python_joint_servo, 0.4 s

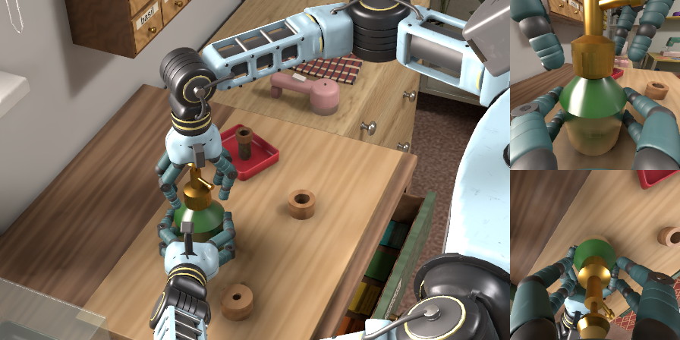R joints 89 23 -93 75 -90 87 11, 549 -99 147, 0 0 -100, -77 -64 -1, 59, tips 18 -38 131, 19 38 131, -19 38 131, -19 -38 131. L joints 64 22 -105 71 -140 -24 -62, 546 -93 72, 34 -93 -15, -94 -34 0, 76, tips 19 43 131, 19 -49 131, -19 -48 131, -19 44 131. Torso joints 761. Camera 22 765 1073, 33 -67 -66, -91 -42 -2
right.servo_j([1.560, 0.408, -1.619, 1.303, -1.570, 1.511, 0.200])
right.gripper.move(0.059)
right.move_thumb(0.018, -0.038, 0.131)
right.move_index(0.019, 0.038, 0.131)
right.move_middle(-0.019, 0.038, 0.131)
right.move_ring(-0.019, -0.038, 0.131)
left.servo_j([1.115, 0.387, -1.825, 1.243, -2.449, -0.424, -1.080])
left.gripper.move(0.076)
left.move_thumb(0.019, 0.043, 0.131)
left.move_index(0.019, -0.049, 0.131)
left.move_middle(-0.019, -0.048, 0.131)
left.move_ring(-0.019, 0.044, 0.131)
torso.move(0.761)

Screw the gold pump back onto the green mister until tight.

right.servo_j([1.559, 0.408, -1.620, 1.305, -1.572, 1.508, 0.204])
right.gripper.move(0.037)
right.move_thumb(0.018, -0.026, 0.131)
right.move_index(0.019, 0.026, 0.131)
right.move_middle(-0.019, 0.026, 0.131)
right.move_ring(-0.019, -0.026, 0.131)
left.gripper.move(0.061)
left.move_thumb(0.019, 0.008, 0.125)
left.move_index(0.019, 0.006, 0.116)
left.move_middle(-0.019, 0.004, 0.115)
left.move_ring(-0.019, -0.009, 0.116)
